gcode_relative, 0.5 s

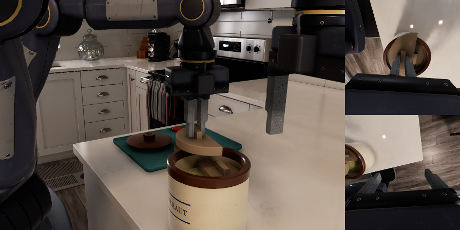R 389 -447 275, -1 0 -100, -8 -100 0, 110. L 406 -171 201, 0 1 -100, 99 -15 0, 12. Base. Camera 104 -675 400, 43 86 -28, 89 -45 0

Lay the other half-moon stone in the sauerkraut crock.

T1 G91 G1 X0.1 Y0.1 Z0.0
T2 G91 G1 X-13.2 Y-20.6 Z-0.4 A0.2 B0.0 C-0.5 S0.0
